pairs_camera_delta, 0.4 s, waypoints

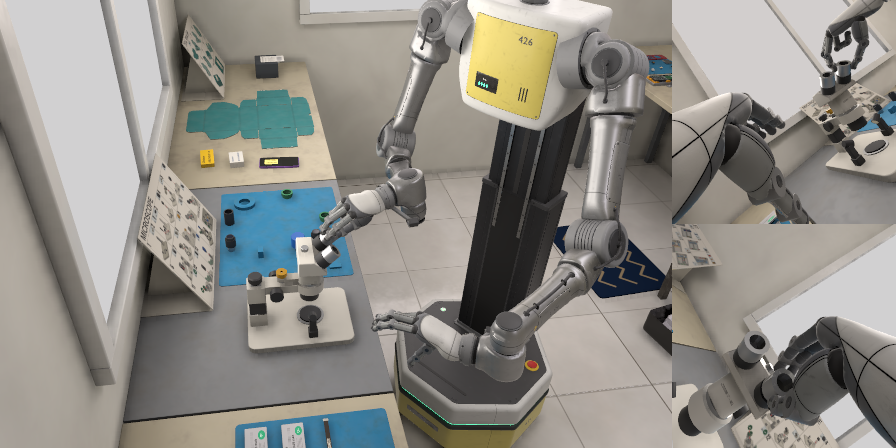R -10 26 1456, -72 61 32, -51 -16 -84, 29, tips 15 28 134, 26 72 135, 7 73 135, -11 47 60. L 133 252 1289, -70 37 61, 62 75 24, 104, tips 9 10 133, 25 -112 135, 6 -113 135, -11 -113 131. Base. Camera 1891, 1 -81 -59

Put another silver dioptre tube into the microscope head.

R: position x=-3 y=+3 z=+2 grip=-15 thumb thumb_x=-3 thumb_y=+20 thumb_z=-6 index index_x=-2 index_y=-10 index_z=-2 middle middle_x=-1 middle_y=-10 middle_z=-3 ring ring_x=+0 ring_y=-1 ring_z=+0 | L: position x=+0 y=+0 z=+0 rotation rx=-0.1 ry=+0.0 rz=+0.0 thumb thumb_x=+0 thumb_y=+0 thumb_z=+0 middle middle_x=+0 middle_y=+0 middle_z=+0 | base forward=+0 left=+0 turn_left=+0.0
